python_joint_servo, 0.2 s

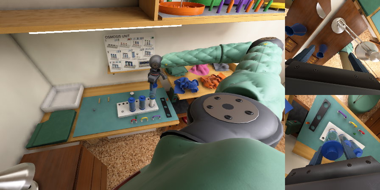R joints 70 92 -88 126 -100 75 -162, 512 -536 279, 0 0 -100, -30 96 0, 58. L joints 26 105 -20 134 104 -85 37, 470 494 514, 0 0 -100, 0 -100 0, 110. Torso joints 916. Base. Head -43 46. Camera 116 -55 836, 50 -47 -73, -68 -73 0
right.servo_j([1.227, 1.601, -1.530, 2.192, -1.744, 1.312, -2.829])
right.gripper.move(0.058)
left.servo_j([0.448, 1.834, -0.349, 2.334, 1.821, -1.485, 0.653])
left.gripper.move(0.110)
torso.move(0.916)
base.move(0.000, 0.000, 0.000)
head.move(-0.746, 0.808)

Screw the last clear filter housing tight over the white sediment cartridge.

right.servo_j([1.204, 1.591, -1.542, 2.182, -1.766, 1.283, -2.824])
right.gripper.move(0.052)
head.move(-0.744, 0.807)
